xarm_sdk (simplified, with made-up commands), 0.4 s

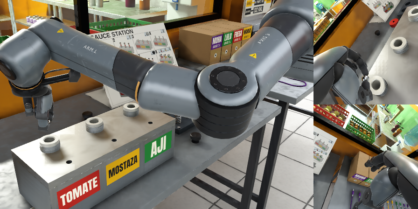R 432 -396 466, -1 0 -100, 90 -43 -1, 96, tips 17 -13 122, 29 106 123, 6 107 125, -18 107 121. L 502 532 182, 0 0 -100, -79 61 0, 4, tips 17 -31 108, 25 -60 109, 6 -44 71, -13 -41 63. Base. Camera -67 907 543, 51 -74 -43, -82 -58 3
right.set_servo_cartesian([431.5, -396.2, 466.0, -179.6, 0.0, 64.7])
right.set_gripper_position(850)
right.move_thumb(16.9, -12.7, 121.9)
right.move_index(29.1, 106.0, 123.5)
right.move_middle(5.6, 107.0, 124.6)
right.move_ring(-18.0, 106.8, 121.1)
left.set_servo_cartesian([502.0, 532.0, 181.7, 180.0, 0.1, -127.7])
left.set_gripper_position(32)
left.move_thumb(17.0, -31.5, 107.5)
left.move_index(25.1, -59.5, 108.8)
left.move_middle(5.6, -43.6, 71.2)
left.move_ring(-13.3, -41.1, 62.9)
base.move(0.0, 0.0, 0.0)

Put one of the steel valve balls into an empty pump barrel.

right.set_servo_cartesian([431.6, -396.2, 466.0, -179.6, 0.0, 64.7])
left.set_servo_cartesian([499.7, 532.7, 151.4, 180.0, 0.1, -127.7])
left.set_gripper_position(14)
left.move_thumb(17.5, -32.3, 106.7)
left.move_index(25.1, -57.9, 108.1)
left.move_middle(5.6, -43.6, 71.3)
left.move_ring(-13.1, -41.1, 62.8)
